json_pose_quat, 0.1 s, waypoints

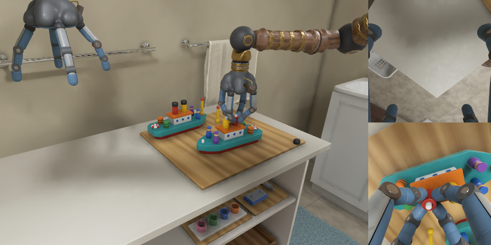R 536 -123 121, 0 0 -100, 92 39 0, 18, tips 0 -19 177, 18 -1 176, 0 18 176, -19 0 176. L 639 415 347, 0 0 -100, 0 -100 0, 195, tips 0 110 179, 110 0 179, 0 -110 179, -110 0 179. Camera -105 504 501, 77 -48 -42, -53 -85 0
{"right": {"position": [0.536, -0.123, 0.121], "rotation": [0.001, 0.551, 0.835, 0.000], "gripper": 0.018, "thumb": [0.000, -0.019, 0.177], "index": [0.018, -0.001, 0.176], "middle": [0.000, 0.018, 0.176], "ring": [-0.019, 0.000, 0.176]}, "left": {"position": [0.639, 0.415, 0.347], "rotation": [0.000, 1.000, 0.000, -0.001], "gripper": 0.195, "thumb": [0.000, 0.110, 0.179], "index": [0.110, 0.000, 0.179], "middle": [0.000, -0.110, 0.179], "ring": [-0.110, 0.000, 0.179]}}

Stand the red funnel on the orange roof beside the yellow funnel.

{"right": {"position": [0.556, -0.085, 0.120], "rotation": [0.001, 0.551, 0.835, 0.003], "gripper": 0.004, "thumb": [0.000, -0.013, 0.173], "index": [0.008, 0.000, 0.170], "middle": [0.000, 0.008, 0.170], "ring": [-0.008, 0.000, 0.170]}, "left": {"position": [0.639, 0.414, 0.347]}}
